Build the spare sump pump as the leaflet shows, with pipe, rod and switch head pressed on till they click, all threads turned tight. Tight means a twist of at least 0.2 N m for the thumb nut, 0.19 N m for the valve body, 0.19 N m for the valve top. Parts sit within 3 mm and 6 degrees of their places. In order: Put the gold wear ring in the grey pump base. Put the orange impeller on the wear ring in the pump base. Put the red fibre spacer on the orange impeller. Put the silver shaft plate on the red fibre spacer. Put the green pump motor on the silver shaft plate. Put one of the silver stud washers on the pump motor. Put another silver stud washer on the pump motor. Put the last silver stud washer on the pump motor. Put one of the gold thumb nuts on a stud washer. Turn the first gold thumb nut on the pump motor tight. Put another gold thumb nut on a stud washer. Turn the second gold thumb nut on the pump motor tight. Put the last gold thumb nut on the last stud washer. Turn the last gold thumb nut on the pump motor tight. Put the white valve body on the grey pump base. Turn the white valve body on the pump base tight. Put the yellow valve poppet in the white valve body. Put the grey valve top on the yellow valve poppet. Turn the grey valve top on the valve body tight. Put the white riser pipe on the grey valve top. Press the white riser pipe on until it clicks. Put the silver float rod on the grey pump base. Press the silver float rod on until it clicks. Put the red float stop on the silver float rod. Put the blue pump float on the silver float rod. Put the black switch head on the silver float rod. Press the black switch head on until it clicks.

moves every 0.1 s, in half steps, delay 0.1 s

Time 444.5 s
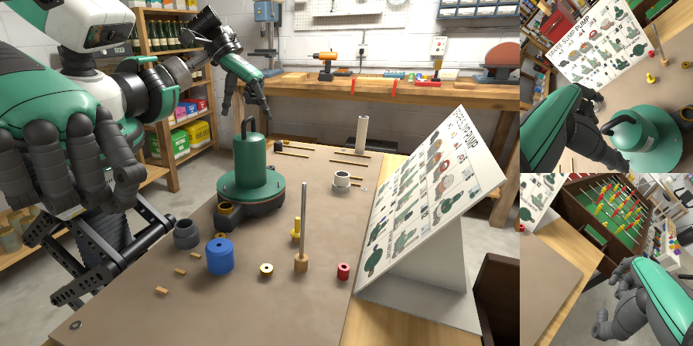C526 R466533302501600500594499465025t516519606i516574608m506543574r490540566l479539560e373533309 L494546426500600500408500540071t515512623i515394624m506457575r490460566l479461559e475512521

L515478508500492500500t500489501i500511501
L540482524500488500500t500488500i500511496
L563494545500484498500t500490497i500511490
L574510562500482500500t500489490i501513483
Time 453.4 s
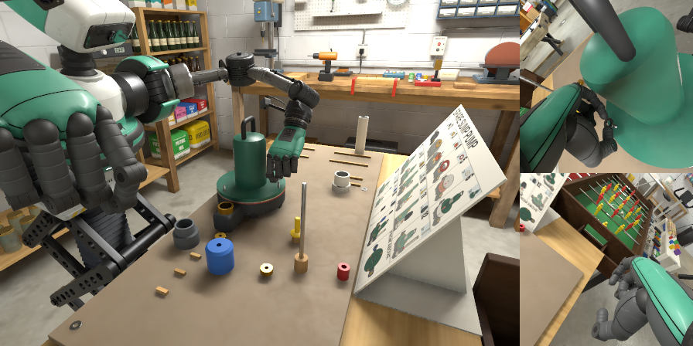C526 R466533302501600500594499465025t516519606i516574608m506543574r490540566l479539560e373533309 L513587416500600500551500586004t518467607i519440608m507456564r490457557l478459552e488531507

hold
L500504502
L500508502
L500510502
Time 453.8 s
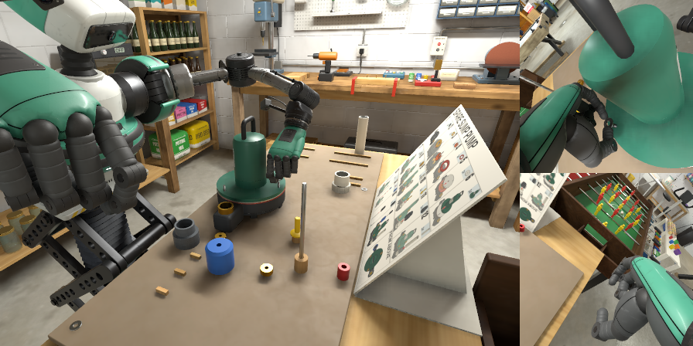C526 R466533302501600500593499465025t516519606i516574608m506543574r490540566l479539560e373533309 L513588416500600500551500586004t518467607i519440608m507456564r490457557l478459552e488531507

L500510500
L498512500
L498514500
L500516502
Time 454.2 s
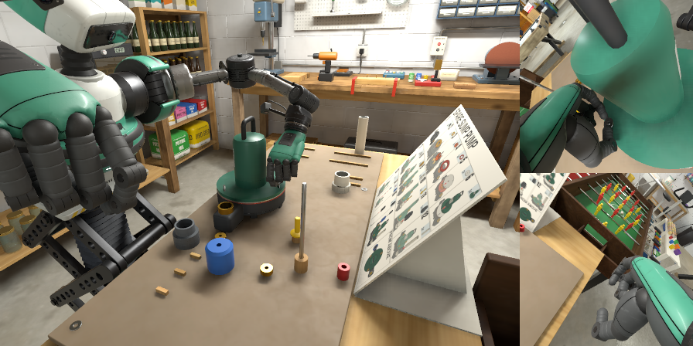C526 R466533302501600500593499465025t516519606i516574608m506543574r490540566l479539560e373533309 L513591416500600500551500586004t517467606i519440608m507456564r490457557l478459552e488532507

L500516502t500497499
Lt500499500i500501500
L500502500t500501500i500499500
Lt500502500
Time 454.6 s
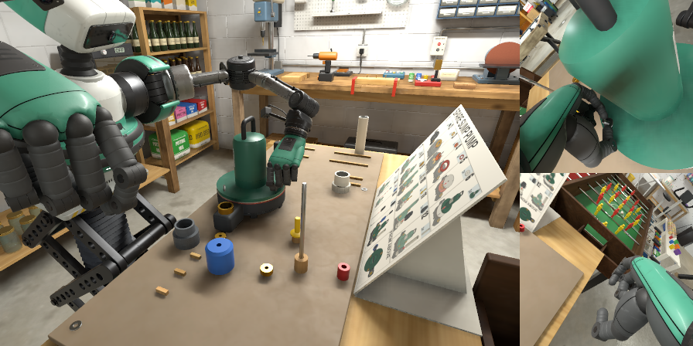C526 R466533302501600500593499465025t516519606i516574608m506543574r490540566l479539560e373533309 L513593416500600500551500586004t517467607i519440608m507456564r490457557l478459552e488533507

Lt500503500i500498500
Lt500506501i499493500m500501503r500501502l500500502
Lt500505500m500500506r500502504
Lm500500506r500500504l501502505
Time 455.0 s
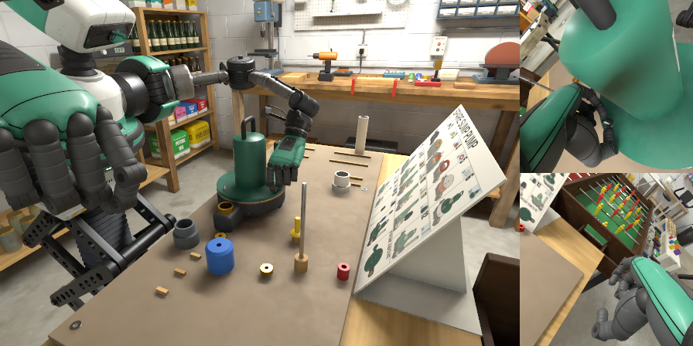C526 R466533302501600500594499465025t516519606i516574608m506543574r490540566l479539560e373533309 L513593416500600500551500586012t517473607i518434608m507456567r490458559l478459553e488533507

Lm500500506r500500504l500501503
Lm500500504r500499503l500500503
Lm500500503r500500502l500500502
Lr500500502
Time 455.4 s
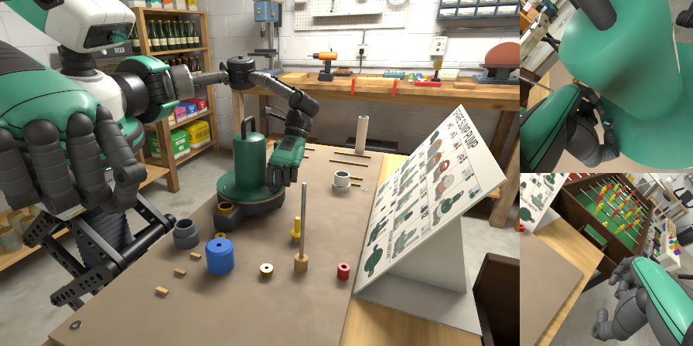C526 R466533302501600500594499465025t516519606i516574608m506543574r490540566l479539560e373533309 L513593416500600500551500586014t517474606i518433608m507456574r490458564l478461558e488533507

hold
Lr500501501l501500501
Lr500501501
L498498500
L498486500r500501501l500500501
L500472500500498500500t500501500i500499500
L500460500500494500500
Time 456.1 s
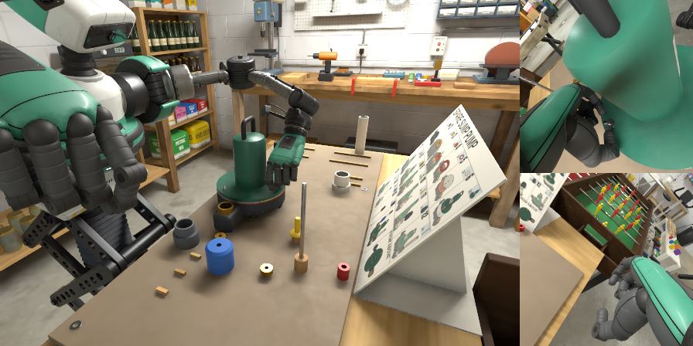C526 R466533302501600500594499465025t516519606i516574608m506543574r490540566l479539560e373533309 L513590416500600500551500586014t517474606i518433608m507456574r490460566l479461559e488532507

L502456502500488500500e492476513
L510454500500470500500
L518458501500454500500
L529466504500442500500
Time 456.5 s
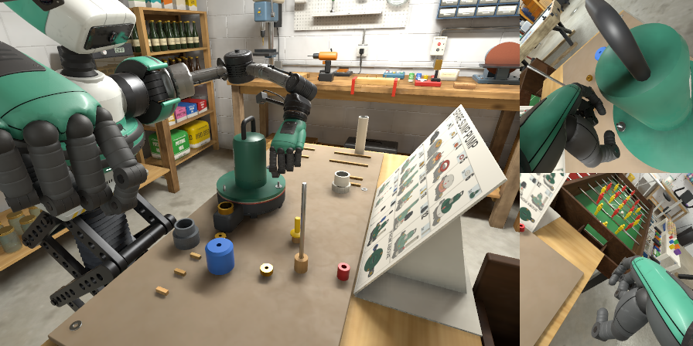C526 R466533302501600500593499465025t516519606i516574608m506543574r490540566l479539560e373534309 L516581417500600500531500595015t517474606i518432608m507456574r490460566l479461560e486527511

L535476505500436500500e486478526
L543482506498434500500e485474519
L547488505500436498500
L552496506500436498500
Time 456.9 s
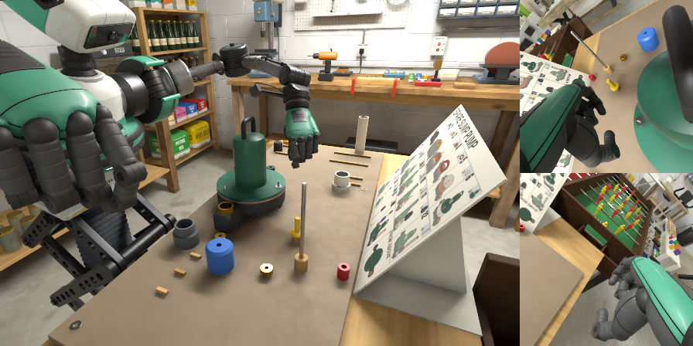C526 R466533302501600500594499465025t516519606i516574608m506543574r490540566l479539560e373534309 L525577418500600500483500599015t517474606i518432608m507456574r490460566l479461560e483522515

L554500508500434500500
L556504510500434500500e498472486
L558506511500434500500e502480484
L558510511500434498500e507492479
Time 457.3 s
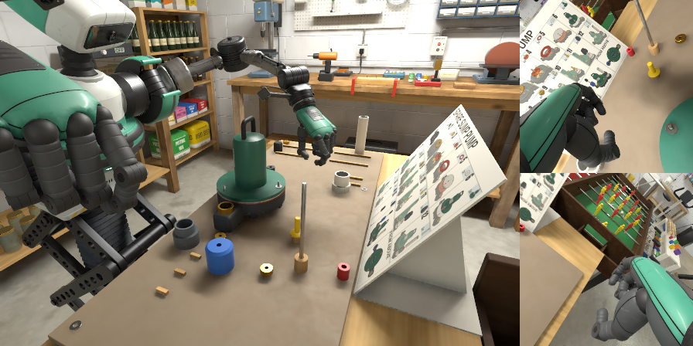C526 R466533302501600500594499465025t516519606i516574608m506543574r490540566l479539560e373533309 L537577420500600499438501579015t517474606i518432608m507456574r490460566l479461560e482518513

L561516513500434500500e512496470
L563518513500434500500e515506467
L561520515502434500500
L559522517502434500500
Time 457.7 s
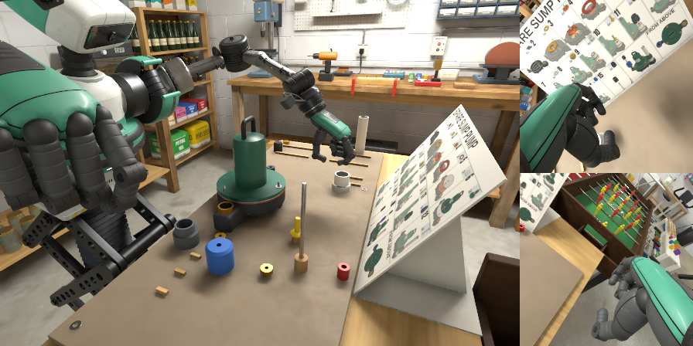C526 R466533302501600500593499465025t516519606i516574608m506543574r490540566l479539560e373534309 L550581423500600499408500540015t517474606i518432608m507456574r490460566l479461560e485518507

L559524517502434498500
L558528520502434498500
L556530520500434500500
L554532522500434500500
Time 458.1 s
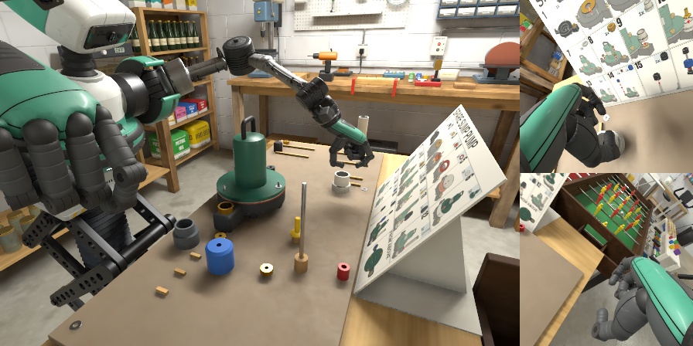C526 R466533302501600500593499465025t516519606i516574608m506543574r490540566l479539560e373534309 L563587428500600499400500492015t517474606i518432608m507456574r490460566l479461560e489520495

L550534523500434500500
L542538524502434500500
L536540525502436500500
L528540522500442500500
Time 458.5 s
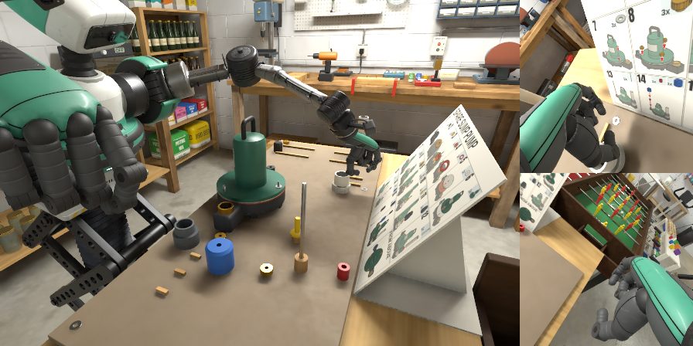C526 R466533302501600500593499465025t516519606i516574608m506543574r490540566l479539560e373534309 L573595433500600499416500445015t517474606i518432608m507456574r490460566l479461560e492528479

L519540519500450500500
L510532513500464500500
L503524506500480500500
L499512504502492500500
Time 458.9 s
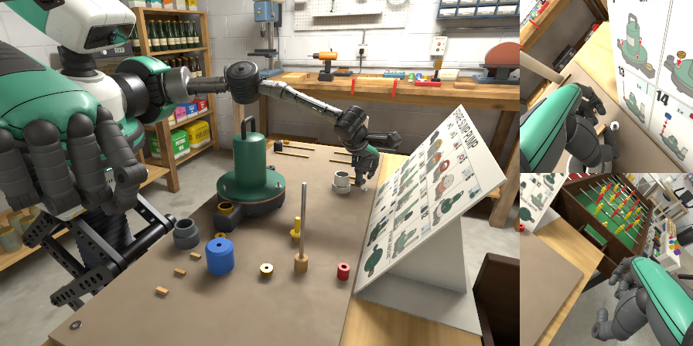C526 R466533302501600500593499465025t516519606i516574608m506543574r490540566l479539560e373534309 L575602436500600499435499424015t517474606i518432608m507456574r490460566l479461560e491537469

hold
hold
L500500500500500500500
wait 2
L498510500
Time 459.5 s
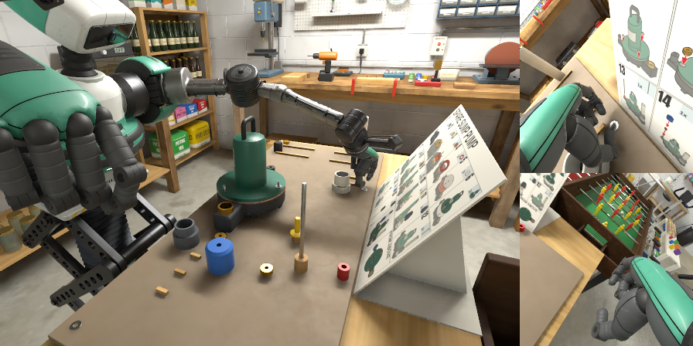C526 R466533302501600500594499465025t516519606i516574608m506543574r490540566l479539560e373534309 L575603437500600499436499424015t517474606i518432608m507456574r490460566l479461560e491537468

L496522503
L498528502
L500524500
L500514500
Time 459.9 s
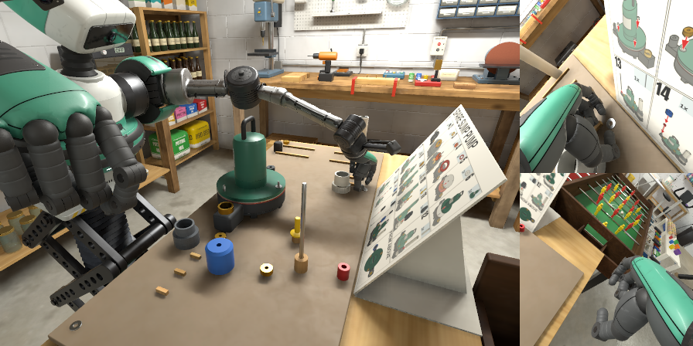C526 R466533302501600500594499465025t516519606i516574608m506543574r490540566l479539560e373534309 L575607437500600499435499424015t517474606i518432608m507456574r490460566l479461560e491540468

hold
L498502500i499499500
Lt500497500i500503500
Lt500495500i500505500
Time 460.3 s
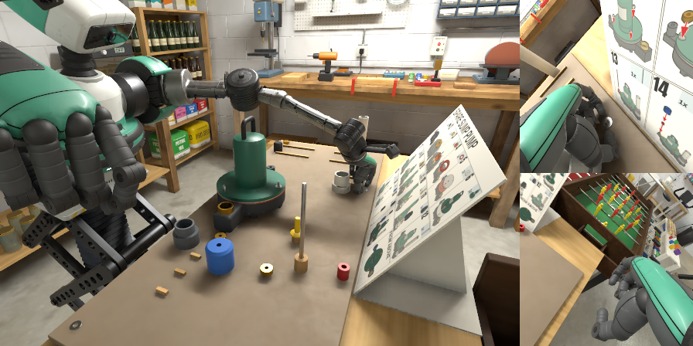C526 R466533302501600500594499465025t516519606i516574608m506543574r490540566l479539560e373534309 L575609437500600499436499424015t517474606i517432607m507456574r490460566l479461560e491540468

hold
Li500505501
Lt500498500i500504501
Li500505500
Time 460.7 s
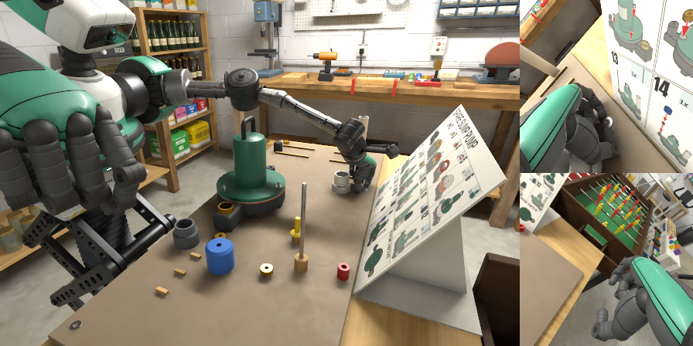C526 R466533302501600500594499465025t516519606i516574608m506543574r490540566l479539560e373534309 L575608437500600499436499423007t517469607i518437608m507456574r490460566l479461560e491540468

L500502498t500498500i501505500
Lt500497500i501505500
Lt500497500i500505500
Lt500500499i500501499
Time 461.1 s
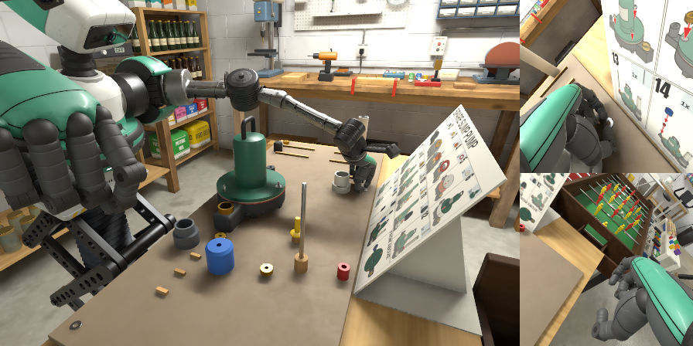C526 R466533302501600500594499465025t516519606i516574608m506543574r490540566l479539560e373534309 L575608437500600499436499423004t517468607i518440608m507456574r490460566l479461560e491540468

Lt501498498i501504498m500500498r500500498l500500498
Lt501497498m500500497r500500497
Lt501496498m500500497l501500497
Lm500500497r500500497
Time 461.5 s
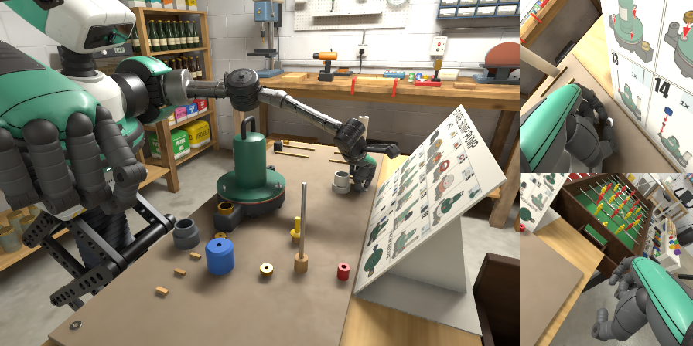C526 R466533302501600500594499465025t516519606i516574608m506543574r490540566l479539560e373534309 L575608437500600499436499423004t518468607i518440608m507456571r490460564l479461558e491540468

Li500505498m500500497r500500497l501499498
Lm500500497l500500498
Lt500497498m500500497r500500497l500500498
L498500498
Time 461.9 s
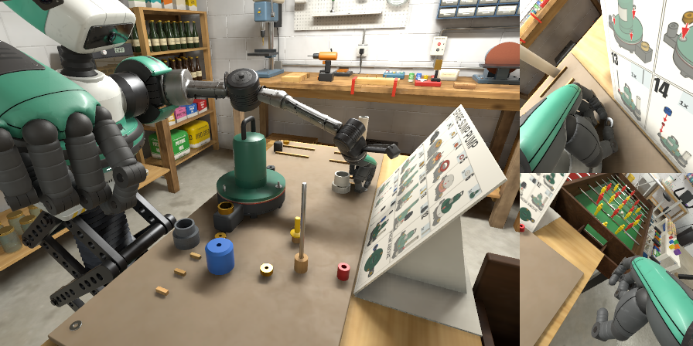C526 R466533302501600500593499465025t516519606i516574608m506543574r490540566l479539560e373534309 L575608437500600499436499424004t518468607i518440608m507456567r491460560l479460555e491540468

L498490498i501505498m500500497r500499498l500499498
L498476500
L492454499i501504498r499499499
L482438499t500499499i501503498m500500501r499499500
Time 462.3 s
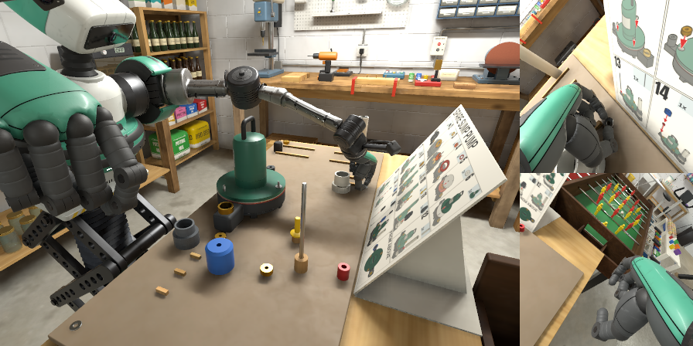C526 R466533302501600500593499465025t516519606i516574608m506543574r490540566l479539560e373534309 L574603437500600499435499424004t518468606i518440608m507456565r490459559l479459553e492537470

L457434498t499499499m500500502l500500501e502440542
L436440502r500499501e498434557
L418452508m500500502r500500501e494440568
L409466514
